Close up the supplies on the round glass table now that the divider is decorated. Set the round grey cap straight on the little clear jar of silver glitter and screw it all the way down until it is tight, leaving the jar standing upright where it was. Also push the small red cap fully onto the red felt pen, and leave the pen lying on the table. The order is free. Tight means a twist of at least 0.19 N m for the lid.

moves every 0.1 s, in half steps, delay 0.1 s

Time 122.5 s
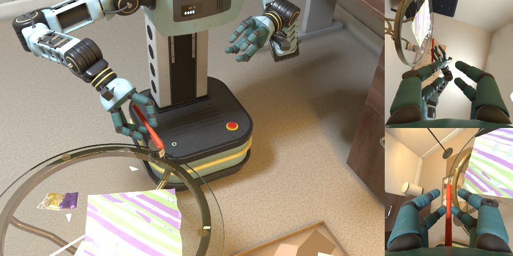C544 R470700457563560450422551464031t519477631i519523631m481511628r481489629e389686541 L527678509435502424519404481021t519519631i519481631m481482631r481519631e576737596

R510498481477504528500e516510475
R514492483482504521500e522522472
R519488485485502519500e528528467
R520484487486500517500e527526470
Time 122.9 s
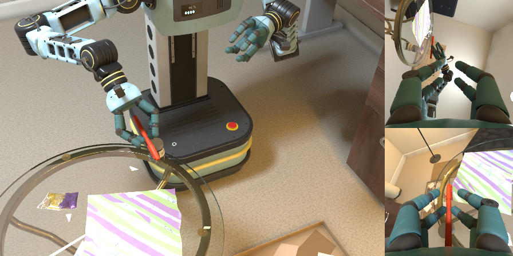C544 R471702452548562438413527459031t519477631i519523631m481511628r481489629e391686537 L527679509435502424519404481021t519519631i519481631m481482631r481519631e576737597

R519482490489500513500e524520473
R517484493491500509500e517516482
R510490497494500506500e515506485
R506494499
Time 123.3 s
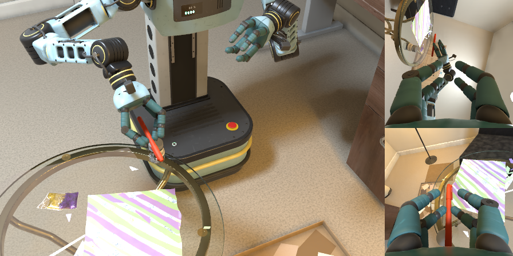C544 R474699449543562434411517458031t519477631i519523631m481511628r481489629e395690532 L527678509435502424519404481021t519519631i519481631m481482631r481519631e576737597

hold
hold
hold
R519520490496506502500
R539540475494510506500
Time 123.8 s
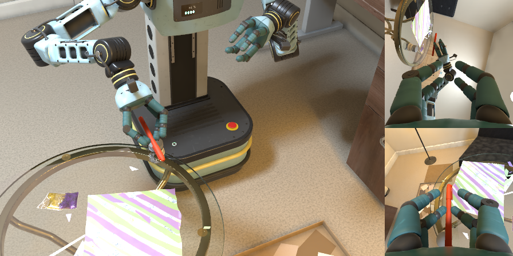C544 R475699449542561433411515458031t519477631i519523631m481511628r481489629e396690532 L527679509435502424519404481021t519519631i519481631m481482631r481519631e576737597

R559562461490516507500
R568568457487518509500
R571572455486518508500
R572572457486518508500
